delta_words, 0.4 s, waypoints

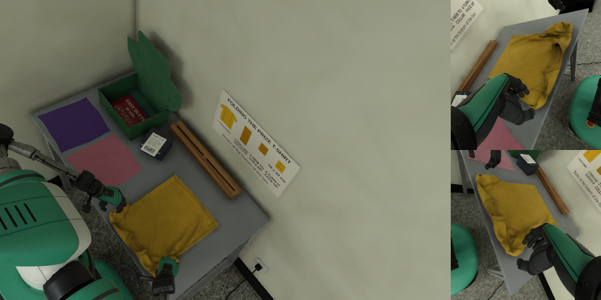R 35 1438 353, -6 100 -7, 18 7 98, 35, tips 15 22 124, 21 72 125, 4 73 125, -12 73 122, -28 75 109. L -195 1451 604, -10 99 -7, -99 -11 -8, 35, tips 15 -23 124, 21 -72 125, 4 -73 125, -13 -73 122, -27 -75 109. Base. Camera 1534, 16 82 54, 98 -19 0

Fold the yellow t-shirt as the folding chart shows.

R right 13 down 8 away 6 tipaway 2 ccw 11 tipright 2 close 4t500502501i500498500m500499500r500498500l500498500 L right 5 down 3 away 20 tipaway 1 cw 12 tipright 4 close 3t500499500i500501500m500501500r500501500l500502500 B500500500
